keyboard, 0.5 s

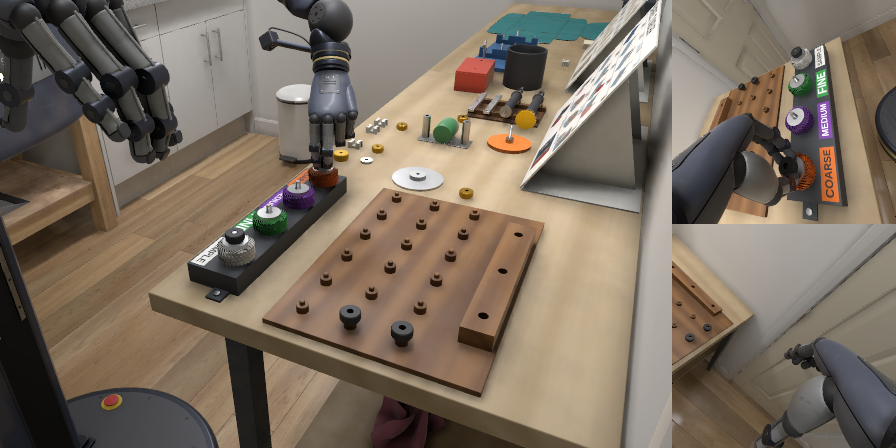R -169 140 369, 0 100 0, 96 0 -27, 96, tips 15 -12 123, 21 106 124, 4 106 125, -13 107 122, -28 104 102. L -24 394 875, 0 100 0, 0 0 100, 17, tips 15 -30 124, 24 -62 126, 6 -63 125, -10 -43 56, -22 -42 51. Base. Camera 472, 0 51 86, 100 1 0

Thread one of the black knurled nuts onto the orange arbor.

L> d2 r1 e54 x16 thumb 1 -11 -4 index -1 5 -2 middle 0 5 -2
